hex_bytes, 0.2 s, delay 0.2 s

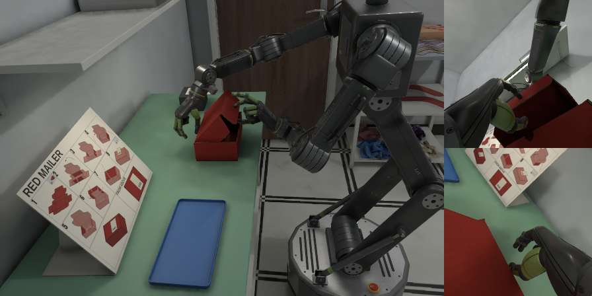R -172 638 1146, 6 100 -6, -91 3 -42, 32, tips 15 23 124, 24 70 125, 7 70 126, -10 40 66, -22 39 59. L 12 568 1138, -99 10 12, 10 99 -2, 63, tips 14 -19 125, 23 -73 126, 8 -122 122, -10 -40 66, -21 -39 60. Base. Camera 1517, -4 53 85, 100 8 0

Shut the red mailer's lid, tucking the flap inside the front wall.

8037FD7FE800800800A5A8008008008008008008008008008008008008008008007FD82580B6487EA7FA5DA800800800800800800800800800800800800800800800800800800
